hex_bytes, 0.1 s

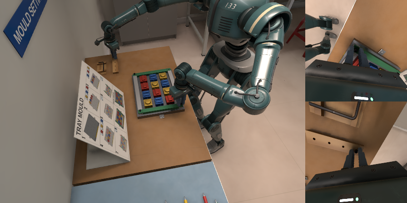R -304 802 1093, 0 100 0, -63 0 78, 14. L 95 778 648, 0 100 0, -87 0 -49, 16. Base. Camera 832, -5 76 65, 100 6 0

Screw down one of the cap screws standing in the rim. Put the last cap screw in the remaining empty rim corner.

800800800800800800FF2800800800800800800FFF800800800
